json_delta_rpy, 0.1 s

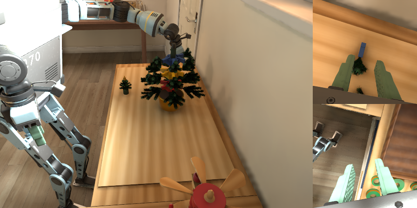R 335 -338 297, 0 1 -100, 68 -74 0, 34. L 617 533 131, 38 16 -91, 38 -93 0, 34. Base. Camera 727 -642 700, -19 77 -61, 97 23 0

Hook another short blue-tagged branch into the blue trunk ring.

{"left": {"position": {"x": 5.2, "y": 2.7, "z": -14.9}, "rotation": {"roll": 0.1, "pitch": -0.3, "yaw": -0.7}}}
